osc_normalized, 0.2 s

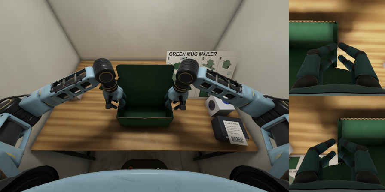R 402 -147 919, 0 1 -100, 1 100 1, 6, tips 18 -11 131, 19 12 131, -19 10 131, -19 -11 131. L 408 135 917, 1 -2 -100, 2 100 -2, 2, tips 19 11 131, 19 -7 129, -19 -8 130, -19 11 131. Base. Head 0 54. Camera 121 -1 1385, 58 0 -81, 0 -100 0

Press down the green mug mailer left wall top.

[0.007, -0.003, 0.063, 0.000, 0.000, 0.000, 0.44, 0.000, -0.111, 0.000, 0.000, 0.123, 0.003, 0.000, 0.131, 0.006, 0.000, -0.107, 0.000, -0.003, 0.003, 0.092, 0.000, 0.000, 0.000, 0.27, 0.000, 0.113, 0.000, 0.000, -0.143, -0.013, 0.000, -0.143, -0.008, 0.000, 0.112, 0.000, 0.000, 0.000, 0.000, 0.000, 0.000]
